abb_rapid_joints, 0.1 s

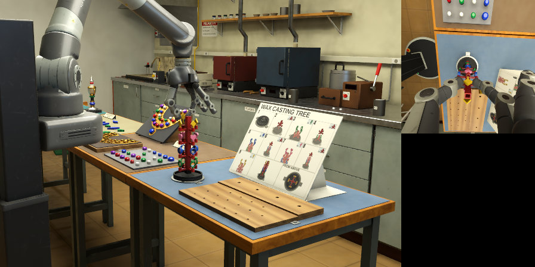R joints -41 31 -49 108 12 63 -25, 575 22 225, 2 0 -100, 98 -21 2, 19, tips 0 -23 176, 30 116 165, 0 19 178, -30 116 164. Torso joints 831. Base. Camera -616 -1223 480, 71 68 -19, 70 -72 1
MoveAbsJ [-41.5,30.7,-48.9,107.7,11.6,62.6,-25.3], vmax, fine, tool0;
g_MoveTo 18.9;
Set_thumb [0.0,-22.7,175.8];
Set_index [30.3,115.6,164.8];
Set_middle [0.0,19.4,178.2];
Set_ring [-30.3,115.6,164.5];
Set_torso [831.1];
Set_base [0.0,0.0,0.0];

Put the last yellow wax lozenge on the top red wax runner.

MoveAbsJ [-41.3,30.9,-48.7,107.8,11.9,62.3,-25.4], vmax, fine, tool0;
g_MoveTo 4.1;
Set_thumb [0.0,-21.2,175.2];
Set_index [30.3,118.9,162.0];
Set_middle [0.0,16.9,177.2];
Set_ring [-30.3,115.7,164.2];
